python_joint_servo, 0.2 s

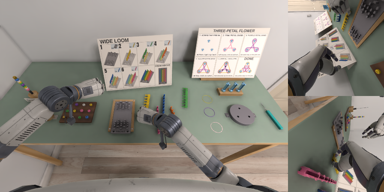R joints 5 19 -40 113 15 -47 -55, 473 -7 13, 71 -5 -71, 8 100 1, 7, tips 15 32 124, 15 64 126, 7 44 66, -10 40 60, -20 37 57. L joints 11 54 -24 121 45 -40 -54, 547 234 142, 77 16 -62, -20 98 0, 7, tips 15 -31 125, 16 -62 125, 6 -44 75, -10 -40 66, -21 -39 59. Torso joints 710. Base. Head 0 53. Camera 124 0 633, 61 0 -80, 0 -100 0
right.servo_j([0.081, 0.328, -0.706, 1.964, 0.258, -0.824, -0.966])
right.gripper.move(0.007)
right.move_thumb(0.015, 0.032, 0.124)
right.move_index(0.015, 0.064, 0.126)
right.move_middle(0.007, 0.044, 0.066)
right.move_ring(-0.010, 0.040, 0.060)
right.move_little(-0.020, 0.037, 0.057)
left.servo_j([0.198, 0.941, -0.422, 2.108, 0.788, -0.697, -0.945])
left.gripper.move(0.007)
left.move_thumb(0.015, -0.031, 0.125)
left.move_index(0.016, -0.062, 0.125)
left.move_middle(0.006, -0.044, 0.075)
left.move_ring(-0.010, -0.040, 0.066)
left.move_little(-0.021, -0.039, 0.059)
torso.move(0.710)
base.move(0.000, 0.000, 0.000)
head.move(0.000, 0.921)

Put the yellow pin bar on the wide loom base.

right.servo_j([0.098, 0.327, -0.702, 2.012, 0.260, -0.890, -0.952])
right.gripper.move(0.000)
right.move_thumb(0.016, 0.049, 0.119)
right.move_index(0.018, 0.047, 0.121)
right.move_middle(0.006, 0.044, 0.067)
right.move_ring(-0.010, 0.040, 0.059)
right.move_little(-0.019, 0.037, 0.058)
left.servo_j([0.198, 0.941, -0.422, 2.109, 0.788, -0.697, -0.945])
left.move_index(0.016, -0.063, 0.125)
left.move_middle(0.006, -0.043, 0.074)
left.move_little(-0.021, -0.039, 0.060)
